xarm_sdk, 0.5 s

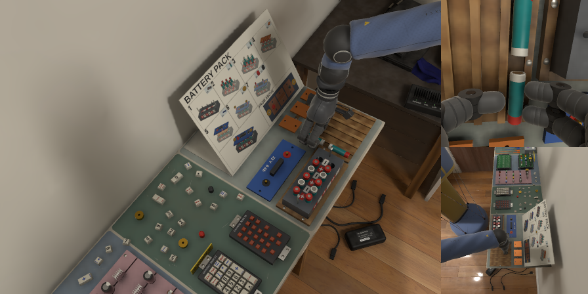R 810 -150 15, -8 15 -99, -49 85 17, 20, tips 0 -22 158, 15 20 160, -15 20 160. Base. Camera 227 318 1092, 53 -15 -83, -40 -91 -9
arm.set_servo_cartesian([809.9, -150.2, 14.8, 170.2, 0.3, -150.2])
arm.set_gripper_position(110)
arm.move_thumb(0.0, -22.0, 158.1)
arm.move_index(15.2, 20.3, 160.3)
arm.move_middle(-15.2, 20.2, 160.1)
base.move(0.0, 0.0, 0.0)

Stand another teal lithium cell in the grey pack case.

arm.set_servo_cartesian([809.7, -149.9, 14.8, 170.2, 0.4, -150.3])
arm.set_gripper_position(42)
arm.move_thumb(0.0, -15.3, 158.6)
arm.move_index(15.2, 13.3, 160.3)
arm.move_middle(-15.2, 13.6, 160.2)
base.move(-0.1, 0.0, 0.0)
